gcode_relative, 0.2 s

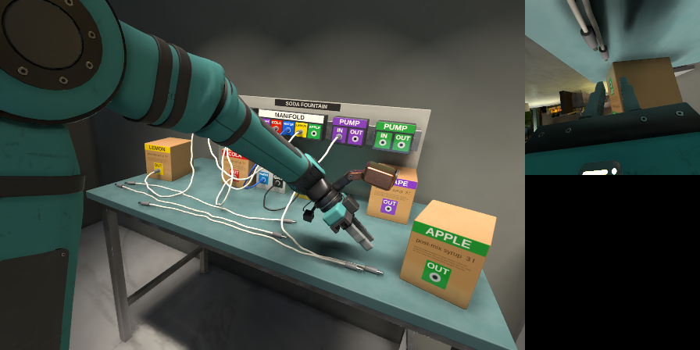R 624 -386 860, -8 -77 -63, 99 -11 1, 26. Base. Camera 8 -290 1198, 91 26 -31, 30 -95 6

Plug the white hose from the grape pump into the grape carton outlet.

G91 G1 X-0.8 Y-0.6 Z-3.2 A0.1 B0.1 C-1.0 S26.3
